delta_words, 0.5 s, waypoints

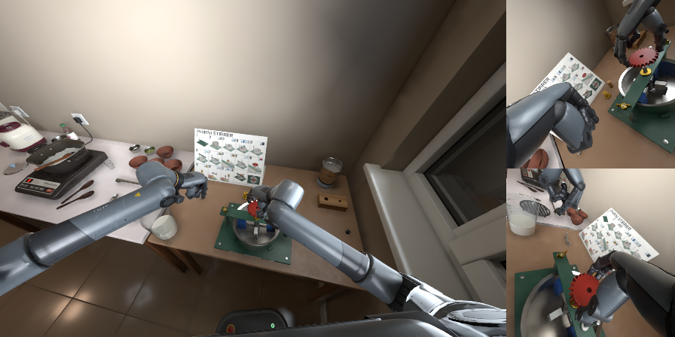R 15 587 353, -9 99 -4, -50 -1 87, 67, tips 16 4 124, 27 87 125, 6 88 125, -14 43 56. L -203 550 388, 1 100 0, -59 1 -81, 0, tips 24 -44 81, 23 -47 123, 6 -43 75, -13 -40 67. Base. Head -4 46. Camera 799, 0 72 69, 100 0 0

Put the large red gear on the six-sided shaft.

R right 1 down 30 cw 1 close 15t501516500i500491500m499493499r500500500 L right 0t500500500i500500500m500500500r500500500 B500500500
